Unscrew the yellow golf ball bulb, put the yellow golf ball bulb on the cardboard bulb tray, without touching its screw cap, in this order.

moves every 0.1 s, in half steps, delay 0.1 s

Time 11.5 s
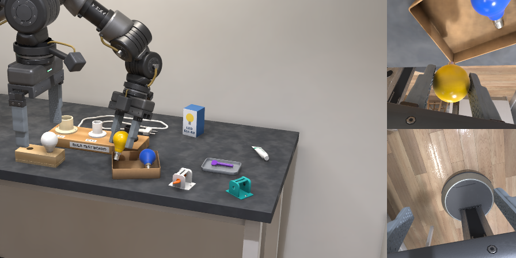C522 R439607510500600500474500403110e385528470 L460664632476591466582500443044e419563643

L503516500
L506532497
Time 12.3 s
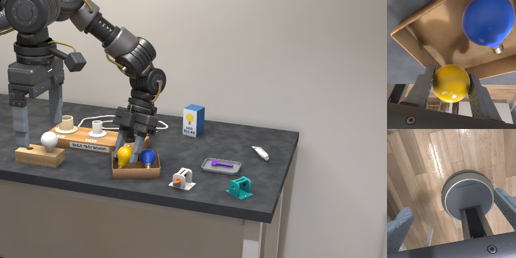C522 R439608510500600500474500403110e385528470 L462675633475591465582500443044e424572642

L512532519
L508530514
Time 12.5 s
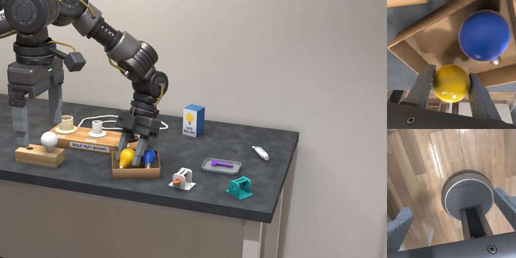C522 R439607510500600500474500403110e385528470 L464679636475591465582500443044e425575641

L506520509
L503508503
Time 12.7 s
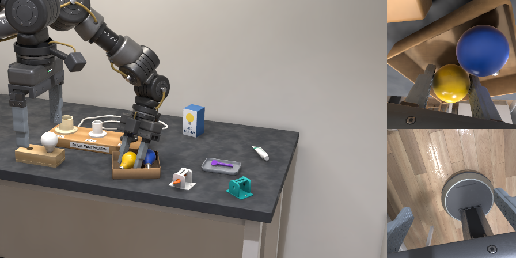C522 R439608510500600500474500403110e385528470 L465682637475590465582500443044e426578641

hold
hold
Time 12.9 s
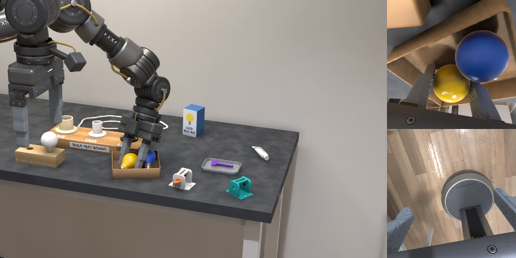C522 R439608510500600500474500403110e385528470 L465682637475591465582500443044e427579641

hold
L500500500500500500510
hold
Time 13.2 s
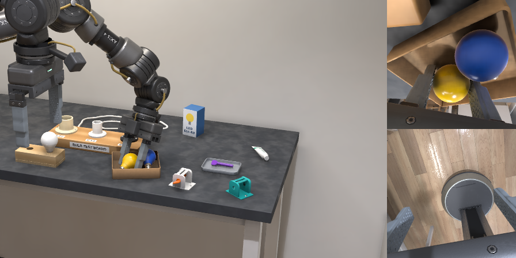C522 R439608510500600500474500403110e385528470 L465682637476591466582500443044e427579641

hold
hold
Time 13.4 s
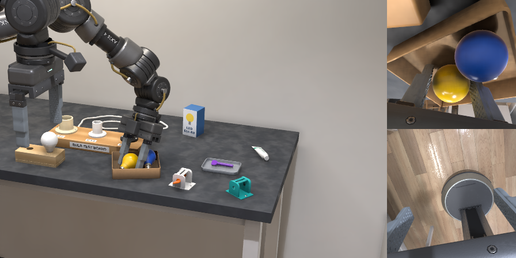C522 R439608510500600500474500403110e385528470 L465682637476591466582500443054e427579641

L500496500
L500480500
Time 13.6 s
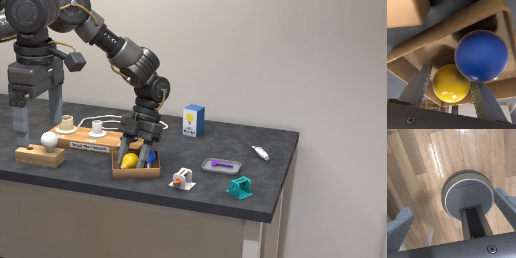C522 R439608510500600500474500403110e385528470 L465682637476591466582500443054e427579641

L500460500
L501436501
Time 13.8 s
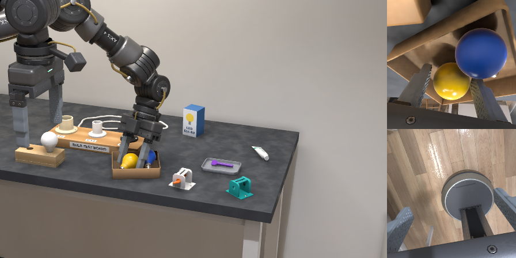C522 R439608510500600500474500403110e385528470 L465681637476591466582500443054e426578641

L503422503
L507410510
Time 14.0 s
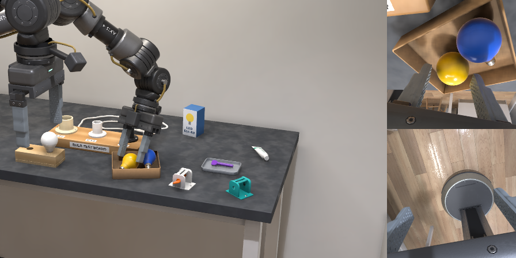C522 R439608510500600500474500403110e385528470 L465674638476591466582500443054e425574641

L510410516
L510420516
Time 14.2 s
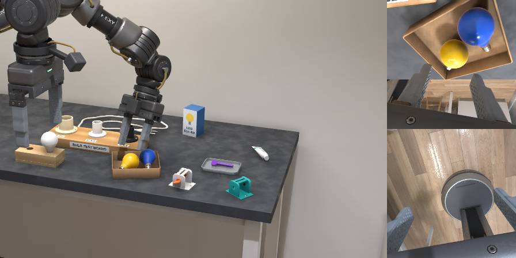C522 R439608510500600500474500403110e385528470 L466666639476591466582500443054e424569641

L508440511
L506464506
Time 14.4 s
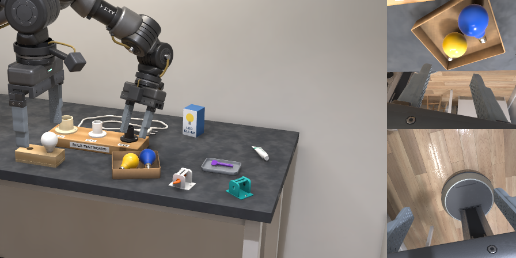C522 R439608510500600500474500403110e385528470 L467659640476591466582500443054e423565639

hold
hold
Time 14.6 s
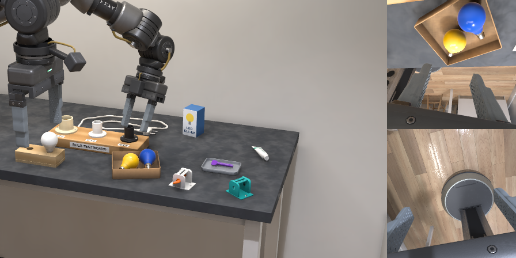C522 R439608510500600500474500403110e385528470 L468655641476591466582500443054e423562638

hold
hold
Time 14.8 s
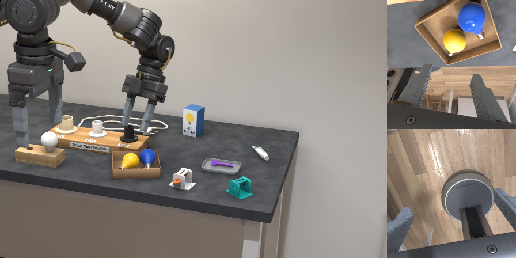C522 R439608510500600500474500403110e385528470 L468656641476591466582500443054e423562638

hold
hold
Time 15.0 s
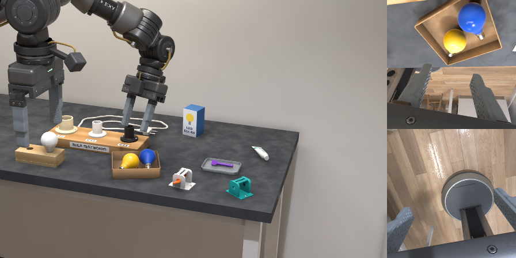C522 R439608510500600500474500403110e385528470 L468656641476591466582500443054e423562638

hold
hold
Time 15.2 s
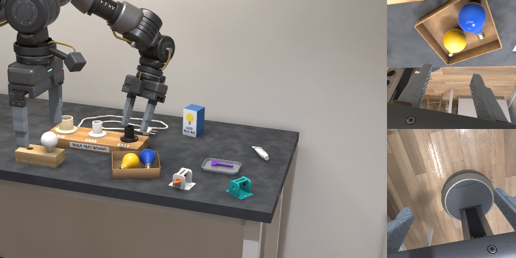C522 R439608510500600500474500403110e385528470 L468656641476591466582500443054e423562638

hold
hold
